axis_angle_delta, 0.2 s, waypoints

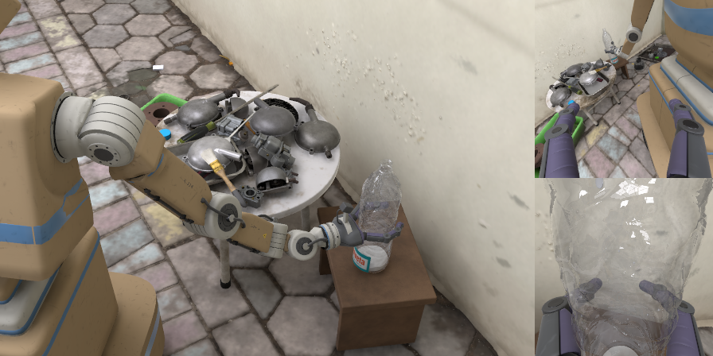R 369 -787 24, 50 -87 0, -87 -50 0, 53, tips 0 -40 145, 0 30 145. L 285 108 246, -2 -89 -45, -98 12 -19, 126, tips 0 75 146, 0 -74 147. Camera -688 -665 1112, 72 12 -68, 15 -99 -1

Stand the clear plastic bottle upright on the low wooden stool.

right position: -0.1 0.1 -0.2; rotation: -0.24 0.14 0.96 0.2; gripper: 12.6; thumb: 0.0 -3.9 0.0; index: 0.0 4.7 0.1
left position: 0.0 -0.1 0.1; rotation: 0.96 0.01 -0.27 0.1
